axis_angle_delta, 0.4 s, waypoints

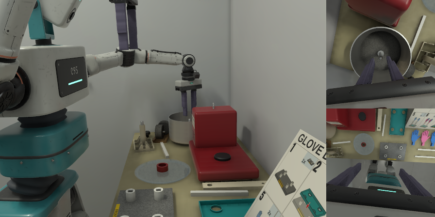R 300 56 1285, 0 0 -100, 0 -100 0, 128. L 464 615 945, 0 0 -100, -81 -59 0, 40. Base. Camera 476 -790 1281, -10 97 -22, 99 9 -5

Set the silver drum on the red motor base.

right position: 0.0 0.0 0.0
left position: 0.0 0.0 -7.5
base: 0.0 0.0 0.0
